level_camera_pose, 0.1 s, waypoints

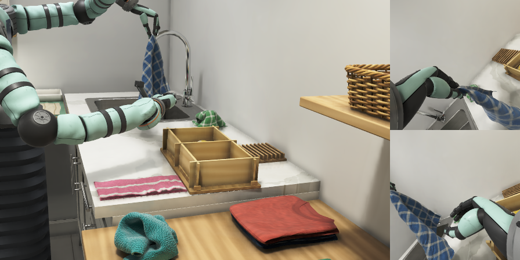R -103 265 1328, -37 4 93, 93 -3 37, 24, tips 13 21 105, 18 58 105, 4 58 105. L -147 85 1495, 17 98 5, -94 17 -29, 0, tips 12 -34 106, 17 -44 106, 4 -42 105. Base. Camera 443, 1 27 96, 100 -3 0
R474566582463504593593497537024t500500500i500500500m500500500 L463521624517598505406517471000t500500500i500500500m500500500 B500500500

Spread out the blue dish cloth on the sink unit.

R477565589465504594593492535024m500499500 L463521622516599507409517461000t502483494i499511496m500503498
